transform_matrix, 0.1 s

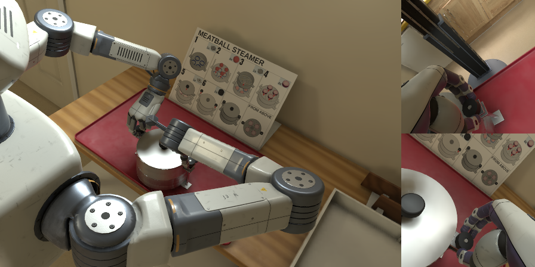R 502 -102 130, -1 1 -100, 100 -1 -1, 21, tips 13 28 124, 23 65 125, 6 63 125, -10 43 56, -22 42 51. L 503 99 128, 1 -1 -100, 100 -1 1, 21, tips 16 -27 124, 23 -64 125, 6 -64 125, -10 -43 56, -22 -42 51. Base. Camera -104 -451 952, 62 34 -71, 58 -80 12
right matrix: 0.008 1.000 -0.007 0.502 1.000 -0.008 0.008 -0.102 0.008 -0.007 -1.000 0.130; gripper: 0.021; thumb: 0.013 0.028 0.124; index: 0.023 0.065 0.125; middle: 0.006 0.063 0.125; ring: -0.010 0.043 0.056; little: -0.022 0.042 0.051
left matrix: 0.010 1.000 0.006 0.503 1.000 -0.010 -0.008 0.099 -0.007 0.007 -1.000 0.128; gripper: 0.021; thumb: 0.016 -0.027 0.124; index: 0.023 -0.064 0.125; middle: 0.006 -0.064 0.125; ring: -0.010 -0.043 0.056; little: -0.022 -0.042 0.051
base: 0.000 0.000 0.000

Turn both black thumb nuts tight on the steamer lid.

right matrix: 0.437 0.900 0.002 0.503 0.900 -0.437 0.002 -0.100 0.002 0.001 -1.000 0.130; gripper: 0.006; thumb: 0.019 0.045 0.119; index: 0.023 0.061 0.124; middle: 0.006 0.058 0.123; ring: -0.010 0.042 0.056; little: -0.021 0.041 0.051
left matrix: 0.440 0.898 0.000 0.502 0.898 -0.440 0.003 0.098 0.003 -0.001 -1.000 0.128; gripper: 0.007; thumb: 0.013 -0.043 0.119; index: 0.023 -0.059 0.123; middle: 0.005 -0.058 0.123; little: -0.021 -0.041 0.051
